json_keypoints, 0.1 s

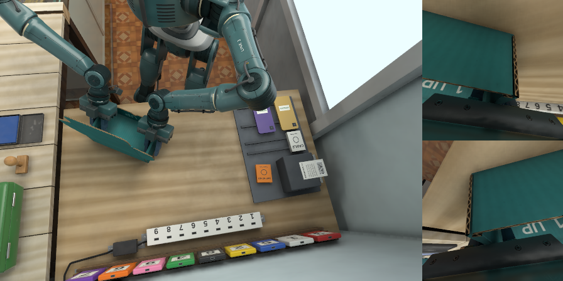R 502 -36 22, 58 4 -82, -7 100 0, 28. L 488 172 22, 58 3 -81, -6 100 0, 28. Base. Camera 634 396 836, -32 -6 -95, -42 90 9
{"right": {"points": [433.1, -41.2, 120.1, 503.8, -60.4, 22.1, 500.6, -12.5, 22.1]}, "left": {"points": [417.8, 167.9, 119.5, 486.4, 195.9, 22.1, 489.4, 148.0, 22.3]}, "base": [0.0, 0.0, 0.000]}

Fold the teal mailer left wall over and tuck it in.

{"right": {"points": [434.1, -41.8, 136.7, 501.3, -61.3, 36.3, 498.1, -13.4, 36.4]}, "left": {"points": [418.5, 168.3, 136.4, 483.3, 196.8, 36.6, 486.3, 148.9, 36.3]}, "base": [-0.2, 0.0, 0.000]}
